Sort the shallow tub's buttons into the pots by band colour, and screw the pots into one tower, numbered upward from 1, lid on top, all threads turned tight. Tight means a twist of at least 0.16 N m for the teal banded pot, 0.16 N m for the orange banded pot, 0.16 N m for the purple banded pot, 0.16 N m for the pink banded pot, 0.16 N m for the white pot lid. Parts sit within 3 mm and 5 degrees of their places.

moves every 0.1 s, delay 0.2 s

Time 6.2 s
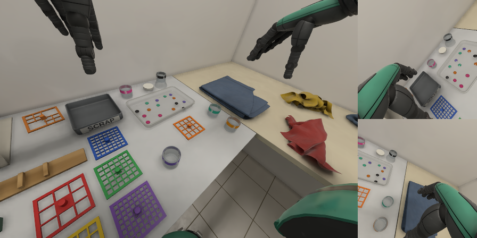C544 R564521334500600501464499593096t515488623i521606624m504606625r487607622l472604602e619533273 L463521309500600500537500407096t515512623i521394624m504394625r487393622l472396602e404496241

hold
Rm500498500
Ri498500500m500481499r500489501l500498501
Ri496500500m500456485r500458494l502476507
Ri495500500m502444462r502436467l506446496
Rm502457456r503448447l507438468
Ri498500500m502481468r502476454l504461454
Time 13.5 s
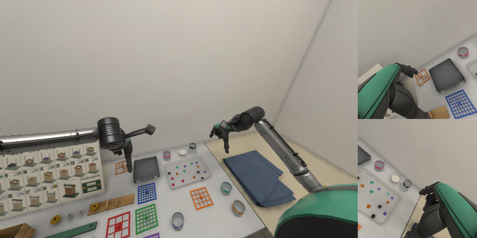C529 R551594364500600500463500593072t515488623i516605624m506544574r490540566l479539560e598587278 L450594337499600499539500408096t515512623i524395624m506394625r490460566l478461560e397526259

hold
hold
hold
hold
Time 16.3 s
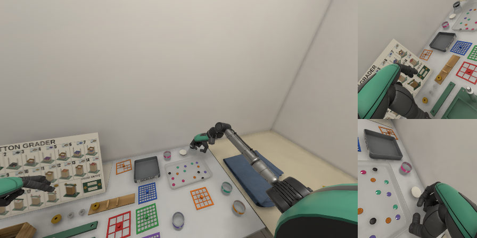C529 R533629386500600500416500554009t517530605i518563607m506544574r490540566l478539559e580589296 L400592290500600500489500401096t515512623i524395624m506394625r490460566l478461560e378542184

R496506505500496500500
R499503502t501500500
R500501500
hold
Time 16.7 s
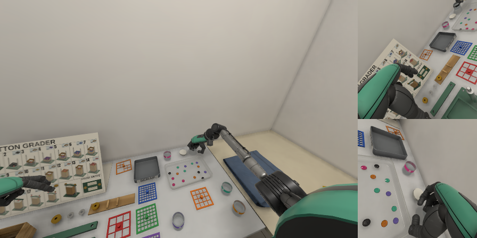C529 R531634389500600500411500546011t517528606i517565607m506543574r490540566l478539560e574588300 L400592290500600500489500401096t515512623i524395624m506394625r490460566l478461560e378542184

hold
hold
R501503493501501500500
R502507485502503499500
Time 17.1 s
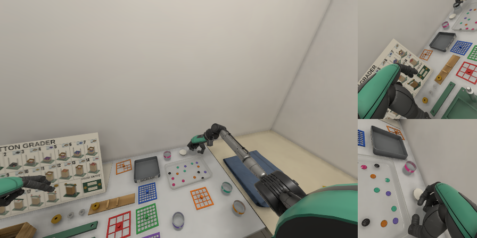C529 R530634389500600500411500546011t518528606i517565607m506543574r490540566l478539560e574588300 L400592290500600500489500401096t515512623i524395624m506394625r490460566l478461560e378542184

R504513472504507497500
R505517462505510496500
R506520457506511497500
R505518460506509497500
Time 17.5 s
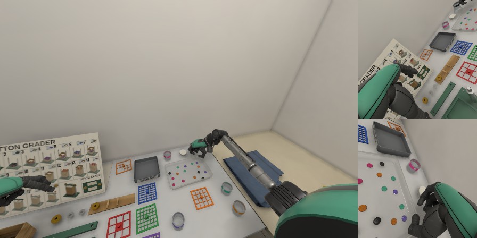C529 R532638382503600504415501552011t518528606i517565607m506543574r490540566l478539560e579591294 L400592290500600500489500401096t515512623i524395624m506394625r490460566l478461560e378542184

R503513471504507498500
R502507483502504498500
R501503493
hold
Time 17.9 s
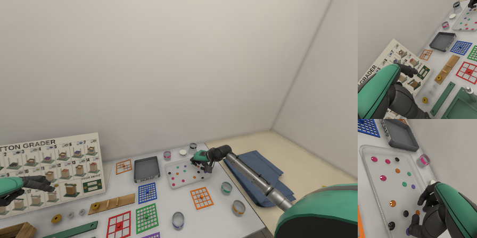C529 R533644368508599511422499562011t518528606i517565607m506543574r490540566l478539560e589596277 L400592291500600500489500401096t515512623i524395624m506394625r490460566l478461560e378542185

R500500500500500500500
hold
R500501500
R501506500
R502512501
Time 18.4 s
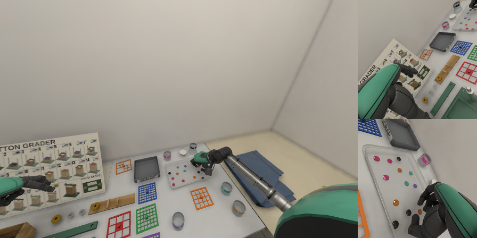C529 R534645367509599511422500562011t518528606i517565607m506543574r490540566l478539560e590596275 L400592290500600500489500401096t515512623i524395624m506394625r490460566l478461560e378542184

R502515500
R501514500
R500511500
R500508500
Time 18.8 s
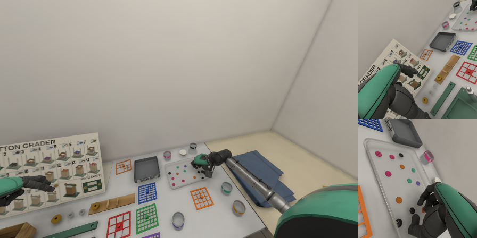C529 R534650367509599511422500562011t518528606i517565607m506543574r490540566l478539560e589597275 L400592290500600500489500401096t515512623i524395624m506394625r490460566l478461560e378542184

R500506500
R500505500
R500503500
hold
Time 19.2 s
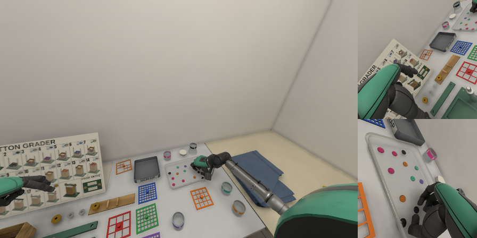C529 R534653367509599511422500562011t518528606i517565607m506543574r490540566l478539560e589598274 L400592290500600500489500401096t515512623i524395624m506394625r490460566l478461560e378542184

hold
R500502500
R500503500
hold
R500502499i500501501
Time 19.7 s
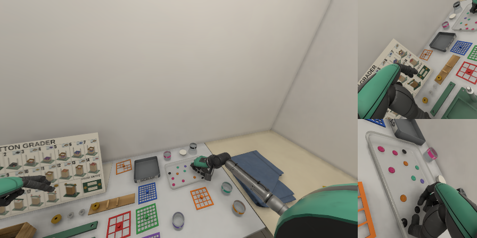C529 R534654367509599511422500562011t518528606i517565607m506543574r490540566l478539560e588598274 L400592290500600500489500401096t515512623i524395624m506394625r490460566l478461560e378542184

hold
Rt500500501i500501502
hold
R500500500t499500501
R500498500
Ri499502501
R500500501
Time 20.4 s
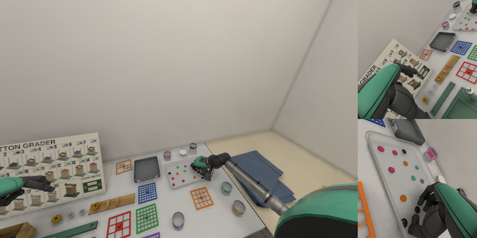C529 R534654367508599511422500563011t518528607i518565607m506543574r490540566l478539560e588598275 L400592291500600500489500401096t515512623i524395624m506394625r490460566l478461560e378542185

R500502501i500500499
R500504501t501503500i501497500
R500504500t501505499i501495500
hold
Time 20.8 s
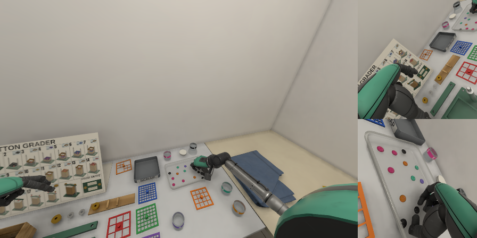C529 R534654368509599511422500562011t517528607i517566608m506543574r490540566l478539560e588598275 L400592290500600500489500401096t515512623i524395624m506394625r490460566l478461560e378542184

Ri500496501 L500500501
Ri500496501
Rt500501500i500496501
Rt500498500i500500501
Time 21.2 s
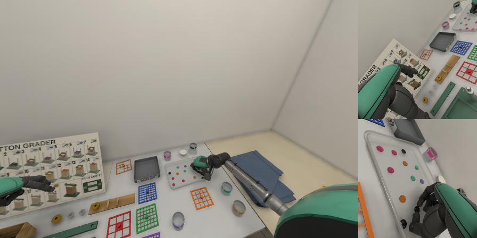C529 R534654368508599511422499563004t518533606i518561607m506543574r490540566l478539560e588598275 L400592291500600500489500401096t515512623i524395624m506394625r490460566l478461560e378542185

Rt500501499i500499499m500500498r500500498l501500499
Rm500500497r500500497l501500497
R501500499t500502499i500497499m500500497
R501496499m500500497r500500497
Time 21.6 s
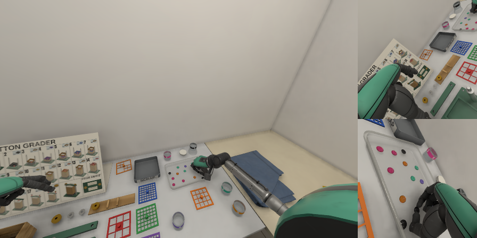C529 R534654368508599511422499563004t518532606i518560607m506543574r490540566l478539559e588598275 L400592291500600500489500401096t515512623i524395624m506394625r490460566l478461560e378542185

R501491500m500500497r500500497l500500498
R500486500t500502500i500498500m500500497
R500484500m500500497r500501498l500501498
R500484500r500501498
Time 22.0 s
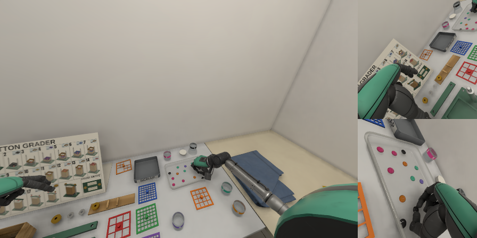C529 R534653367509599511422500562002t518533606i518558607m506544570r490540562l479539556e588598275 L400592291500600500489500401096t515512623i524395624m506394625r490460566l478461560e378542184

R500490500t500503499i500497499
hold
hold
hold
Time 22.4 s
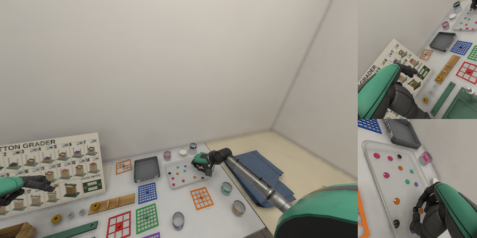C529 R534647368509599511422500562002t518534606i518558607m507544567r490541560l479540554e590596275 L400592291500600500489500401096t515512623i524395624m506394625r490460566l478461560e378542185

R500497504
R499493510500501500500
R497488523500502500500
R495484536500503500500
